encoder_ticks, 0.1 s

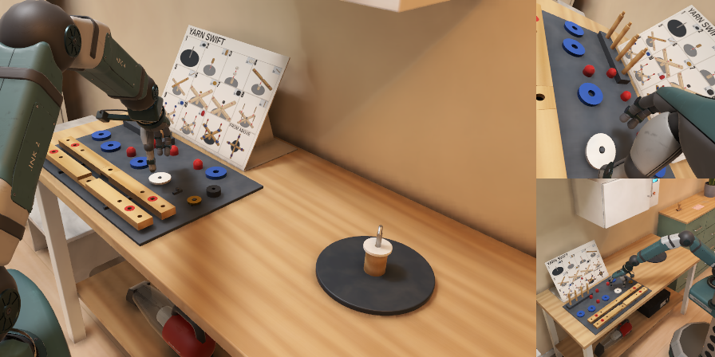R joints -49 42 85 16 0, 491 520 72, 0 0 -100, 65 76 0, 64, tips 15 7 125, 24 86 126, 7 87 126. Torso joints 474. Base. Camera 99 -555 655, 47 73 -49, 84 -54 1
1490,2528,3012,2230,2047,64,15,7,125,24,86,126,7,87,126,474,0,0,2048

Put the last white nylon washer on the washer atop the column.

1490,2533,3014,2222,2047,65,15,7,125,24,87,126,7,87,126,474,0,0,2048
